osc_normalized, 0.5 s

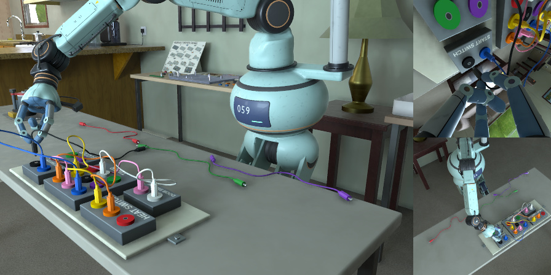R 668 -194 809, 45 46 -76, 55 52 65, 15, tips 0 28 103, 9 3 144, -9 3 144. Base. Camera 977 730 1068, -67 -68 -28, -71 70 -1

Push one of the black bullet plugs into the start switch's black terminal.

[0.006, 0.005, -0.013, 0.000, 0.000, 0.000, 1.00, 0.000, 0.000, 0.000, 0.000, 0.000, 0.000, 0.000, 0.000, 0.000, 0.000, 0.000, 0.000]
